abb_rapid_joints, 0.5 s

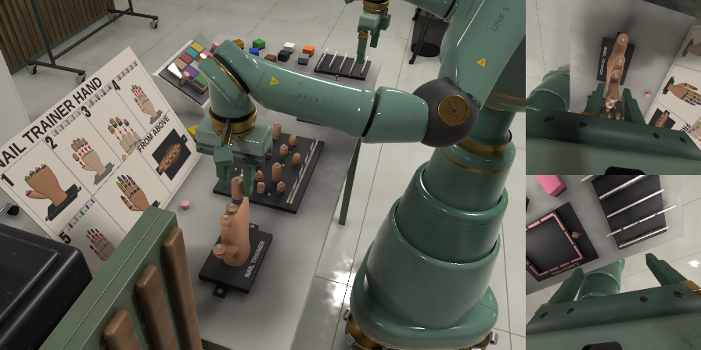R joints 6 -1 -9 100 48 -132 57, 366 -189 107, 0 0 -100, 0 -100 0, 110. L joints 7 43 17 83 85 -126 -53, 347 564 186, 0 -1 -100, 99 17 0, 32. Torso joints 498. Base. Camera 46 1017 693, 36 -65 -67, -87 -49 1
T_ROB_R: MoveAbsJ [6.0,-0.9,-8.7,100.3,48.2,-132.3,57.2], vmax, fine, tool0;
T_ROB_R: g_MoveTo 110.0;
T_ROB_L: MoveAbsJ [6.9,43.2,16.7,83.0,84.7,-126.4,-52.9], vmax, fine, tool0;
T_ROB_L: g_MoveTo 32.3;
Set_torso [497.8];
Set_base [0.0,0.0,0.0];

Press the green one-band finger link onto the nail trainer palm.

T_ROB_L: MoveAbsJ [6.7,44.6,16.8,84.8,87.8,-128.8,-50.1], vmax, fine, tool0;
T_ROB_L: g_MoveTo 28.9;
Set_base [0.1,-0.1,0.0];
